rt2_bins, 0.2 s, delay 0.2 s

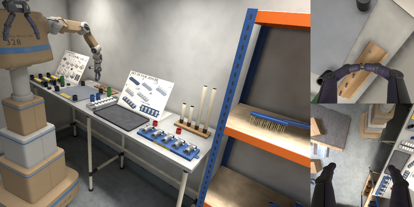R 363 -187 541, 0 0 -100, 0 100 0, 126, tips 0 -74 146, 0 74 147. L 86 684 72, 0 1 -100, -32 95 1, 5, tips 0 11 129, 0 -11 129. Base. Camera 1251 -810 670, -32 86 -39, 92 38 10

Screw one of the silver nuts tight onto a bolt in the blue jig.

0 128 128 128 128 128 128 0 128 128 128 128 128 128 151 105 129 127 127 157 255 128 128 128 128 128 128 128 128 128
